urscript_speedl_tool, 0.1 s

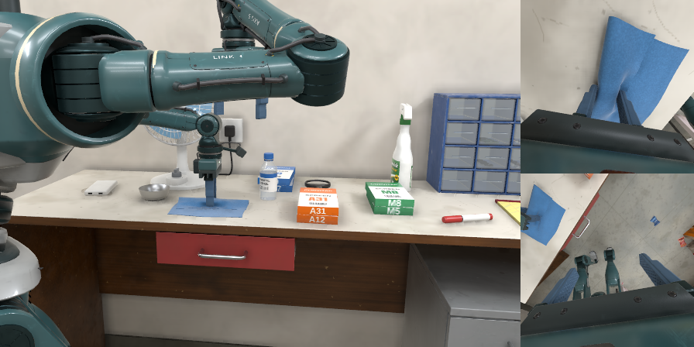R -42 75 905, 0 100 0, 72 0 -69, 110. L -134 346 1212, 1 100 -1, -4 -1 -100, 36. Base. Camera 469, 0 22 98, 100 -1 0

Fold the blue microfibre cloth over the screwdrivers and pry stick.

speedl(in_tool([0.000, 0.000, 0.000, 0.00, 0.00, 0.00]), a=5) # right
rq_move(0) # right
speedl(in_tool([0.000, 0.000, 0.000, 0.00, 0.00, 0.00]), a=5) # left
rq_move(178) # left
set_base([0.000, 0.000, 0.00])
